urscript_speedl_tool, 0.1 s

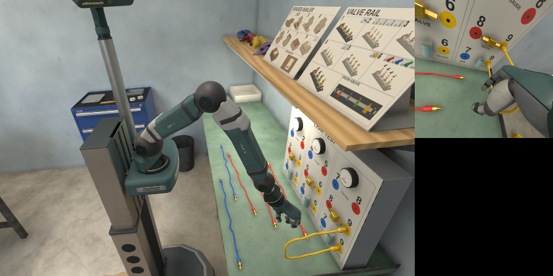R 272 772 592, -2 99 14, 87 9 -48, 22, tips 15 21 124, 15 73 126, 7 43 74. Base. Camera 909, -3 52 86, 100 6 0

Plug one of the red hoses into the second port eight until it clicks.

speedl(in_tool([0.162, 0.137, 0.125, -0.21, -0.64, -1.24]), a=5)
rq_move(197)
set_thumb([0.000, 0.000, 0.000])
set_index([0.000, 0.000, 0.000])
set_middle([0.000, 0.000, 0.000])
set_base([0.000, 0.000, 0.00])
